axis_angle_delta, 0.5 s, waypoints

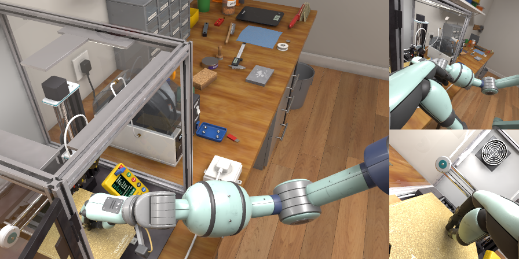R 695 -8 80, 48 -6 -88, 87 19 46, 0, tips 15 44 123, 24 52 125, 5 50 125, -10 42 61. L 333 168 303, -47 -60 -65, -77 63 -2, 96, tips 15 12 123, 21 -106 124, 4 -106 125, -13 -107 122. Camera 283 348 812, 30 -69 -66, -92 -40 0

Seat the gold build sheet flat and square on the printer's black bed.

right position: 0.0 -0.1 -2.0; rotation: -0.38 0.92 -0.07 0.4; thumb: 0.7 3.6 -2.5; index: -0.5 -2.1 -1.2; middle: -0.3 -1.8 -1.3; ring: 0.0 0.1 -0.4
left position: 0.1 0.0 0.0; rotation: -0.26 0.86 0.43 0.1; thumb: 0.0 0.0 0.0
